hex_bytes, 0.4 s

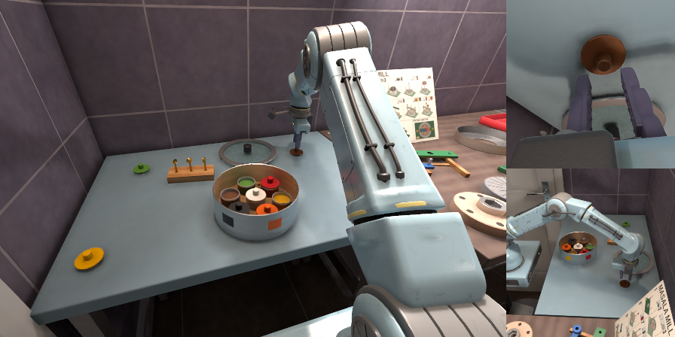R 154 352 752, -1 100 1, 3 1 -100, 28. Camera 402, 0 53 85, 100 0 0

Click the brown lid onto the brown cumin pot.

82481E8478008008009D5
